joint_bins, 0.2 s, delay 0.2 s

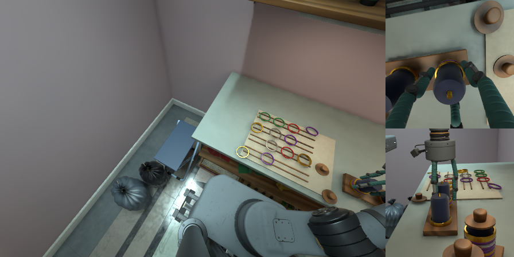R joints 65 -23 60 67 -17 63 -92, 478 -458 58, -1 0 -100, -55 84 0, 68. Torso joints 772. Base. Camera -3 201 788, 43 24 -87, 49 -87 0

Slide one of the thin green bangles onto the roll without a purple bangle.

128 128 128 128 128 128 128 165 128 128 128 128
